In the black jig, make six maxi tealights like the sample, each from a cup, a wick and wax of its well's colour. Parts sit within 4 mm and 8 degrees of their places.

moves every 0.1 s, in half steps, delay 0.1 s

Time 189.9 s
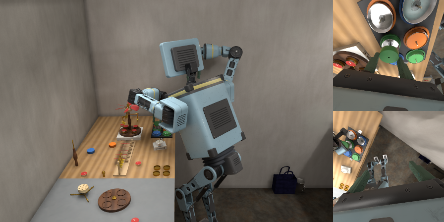C522 R549646780500600500574500567110e626596770 L475721745481594470585500447050e443650701

L502526500
L502532500
L502528500
L502524500e505508505
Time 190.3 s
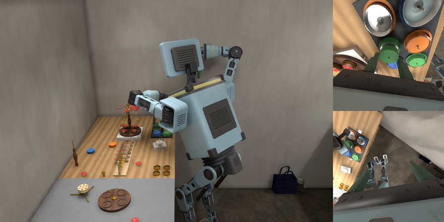C522 R549646780500600500574500567110e626596770 L476727745481593470585500447050e443654701

L500520500
L500514500
L500508500500500500512
hold
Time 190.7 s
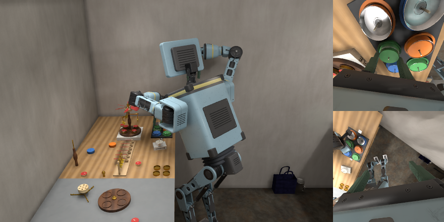C522 R549646780500600500574500567110e626596770 L476730745481593470585500447060e443655702

hold
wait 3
L500486500
L499470494
L492458475
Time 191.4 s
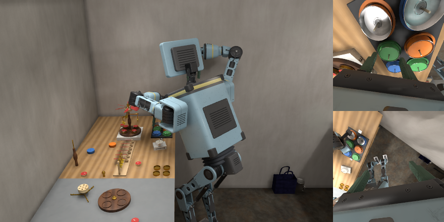C522 R549646780500600500574500567110e626596770 L476728745481593470585500447062e443653701

L482456450500500500504
L474468423e455468444
L469484406
L464494398
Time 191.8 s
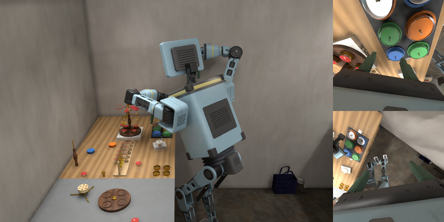C522 R549646780500600500574500567110e626595770 L472721732481594470584500446066e433647689

L462498397
L458498399
L455496402e459488403
L449492405
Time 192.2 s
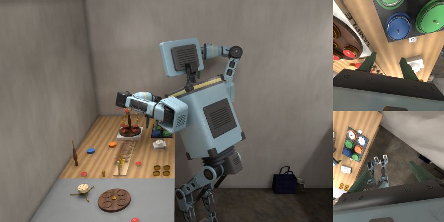C522 R549646780500600500574500567110e626596770 L463720710481594471585500447066e423646668

L445490407
L438488414
L429486420498500500500
L420484429e500500381
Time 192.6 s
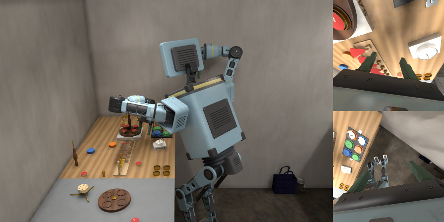C522 R549646780500600500574500567110e626596770 L450718690481594471584500447066e418646642

L416486438e507506386
L407490450e513512403
Re500496500 L401494459
L398500467
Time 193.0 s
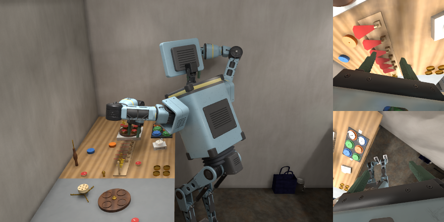C522 R549647780500600500574500567110e626596770 L431715677481594470585500447066e421648619

L395502478
L394512484498500500500
L389510491
L392510492
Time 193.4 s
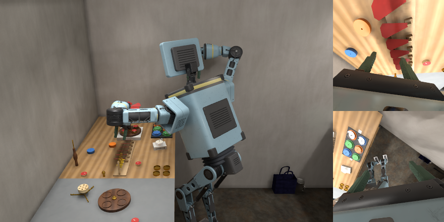C522 R549646780500600500574500567110e626596770 L408716672482593470585499447066e422650613

L390510495
L390510497
L391510499
L393512502
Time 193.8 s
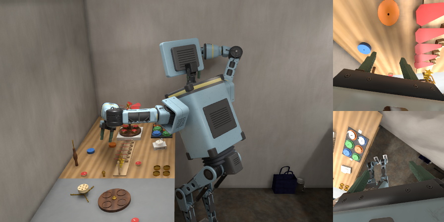C522 R549646780500600500574500567110e626596770 L384718670482593469585499447066e421651617

L397514504e487498549
L417518503e489500548
L440522503
L466524505
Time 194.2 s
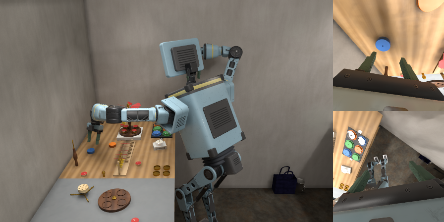C522 R549646780500600500574500567110e626596770 L365722670482593469585499447066e419652627

L486522504
L496516503
hold
L500502502
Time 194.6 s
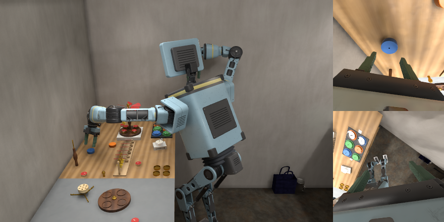C522 R549646780500600500574500567110e626596770 L362726670481593470585500447066e418654628

hold
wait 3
L500512500500500500497
L498524498
L498536498500500500497
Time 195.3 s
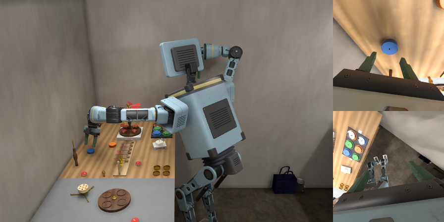C522 R549646780500600500574500567110e626596770 L362728670481593470585500447063e418655629

L498542500
L500532500
L500516500
hold
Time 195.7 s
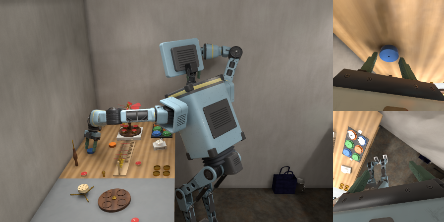C522 R549646780500600500574500567110e626596770 L361735670481593470585500447060e418657630

hold
L500500500500500500497
hold
L500500500500500500497
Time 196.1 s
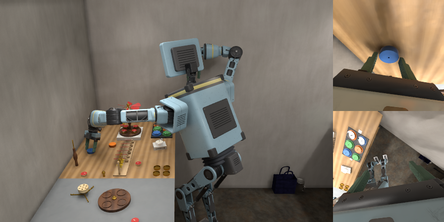C522 R549646780500600500574500567110e626596770 L361736670481593470585500447057e418657630

hold
L500500500500500500497
hold
L500500500500500500497
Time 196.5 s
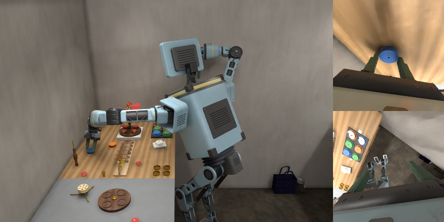C522 R549646780500600500574500567110e626596770 L361736670481593470585500447051e418657630

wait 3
L500486500
L502468500
L514442502e505472479
L531424503e507466469
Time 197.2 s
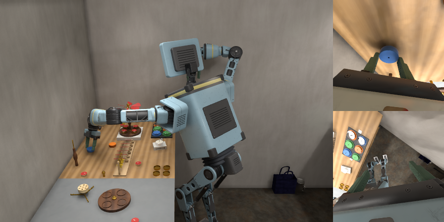C522 R549646780500600500574500567110e626596770 L363729670481593470584500447051e418654628

L559426503500500500497e508472458
L585444503e515482451
L602462505e513490453
L608476506e511492466
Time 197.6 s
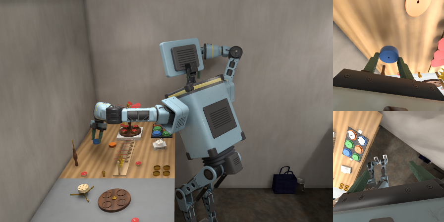C522 R549646780501600500574500567110e626596770 L380716671480593470584501446051e421650618

L610482507
L613486509
L613490511
L614492515
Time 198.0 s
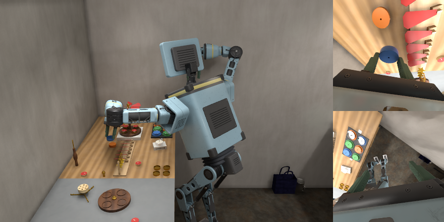C522 R549646780500600500574500567110e626596770 L404712673480593470584501446051e422649613

L612494515
L612494517e493486531
L611498523e489480546
L610500532e488474569
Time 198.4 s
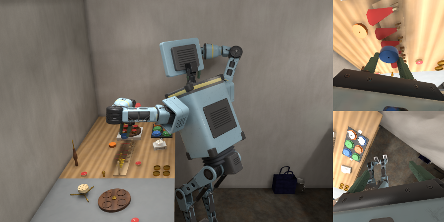C522 R549646780500600500574500567110e626595770 L428711677480593470584501446051e421647619

L606502542
L599502552
L591506567
L583512576
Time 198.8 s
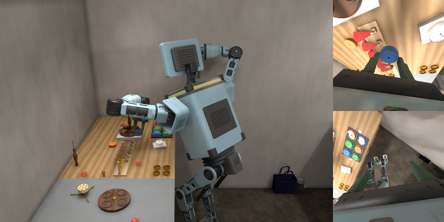C522 R549646780500600500574500567110e626596770 L449711688480593470584501446051e419642641

L574512588e519488635
L567512593e528494629
L563512595e537500622
L559512596
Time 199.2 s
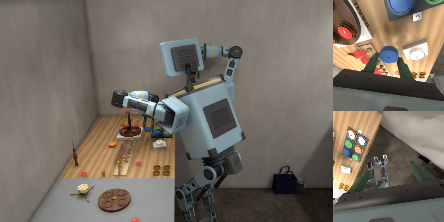C522 R549646780501600500574500567110e626595770 L464713708481593469584500446051e424641670

L557510596
L557508596502500500500
L557508596e558508590
L555506597
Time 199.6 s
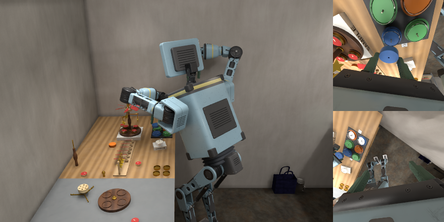C522 R549646780501600500574500567110e626596770 L476715729481593469585500447051e436643691

L553506597
L553506597
L553506597e582516570
L551508593
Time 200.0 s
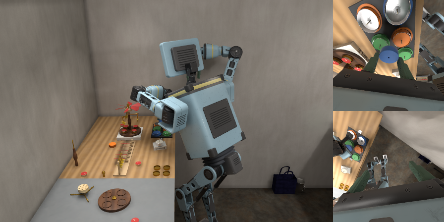C522 R549646780501600500574500567110e626596770 L488717750481593469585499447051e452647708

L543510580
L532512562
L518516538
L507516517
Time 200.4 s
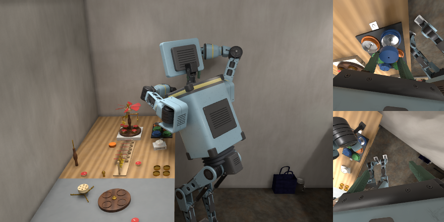C522 R549646780500600500574500567110e626596770 L496719764481593469585499447051e465652717

L501512506
L498508502
hold
L500500500
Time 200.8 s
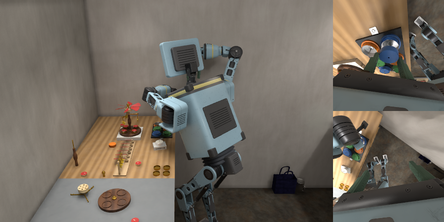C522 R549646780500600500574500567110e626596770 L496721764481593470584500446051e466653717

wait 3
L500514498
L499526496
L499530496
L500528498e505510503
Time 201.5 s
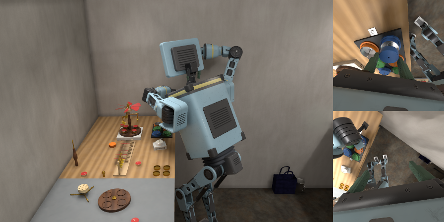C522 R549646780500600500574500567110e626596770 L496725764481593470585500447051e466656717

L500526500
L500520500
L500514500
L500506500500500502511
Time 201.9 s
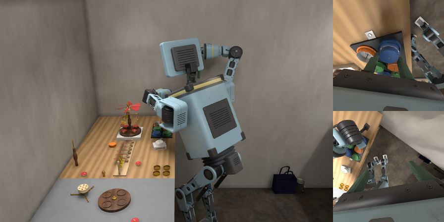C522 R549646780500600500574500567110e626596770 L496730764481593470585500447051e467658717

hold
L500500500500500500500
hold
hold
hold
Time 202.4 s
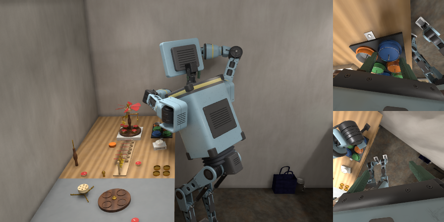C522 R549646780500600500574500567110e626596770 L496730764481593470585500447062e467658718

L500486500
L499472496
L488460476
L472456452502502498504
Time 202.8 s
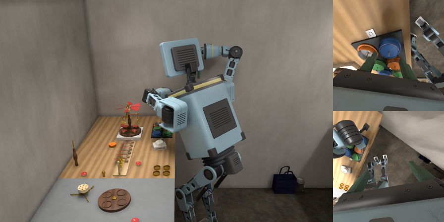C522 R549646780500600500574500567110e626596770 L495725761481593470584500446062e464655716

L459468429505504495500e419456450
L450484413507508495500e409466435
L449496405507510495500e407478423
L449500407509512493500e412488416
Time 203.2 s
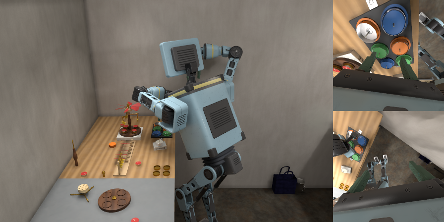C522 R549646780500600500574500567110e626595770 L485720744482595476581501442066e445647702

L451502404509512491500e419488409
L453502404509512491500
L453500406509514491500
L455500406509514491500
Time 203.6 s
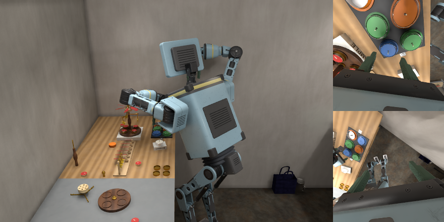C522 R549646780500600500574500567110e626596770 L474721723487598485575500434066e428646680

L451498406509512491500
L446494409509512491500e456502361
L439488416509512491500e471500349
L430482424508514489500e488506342
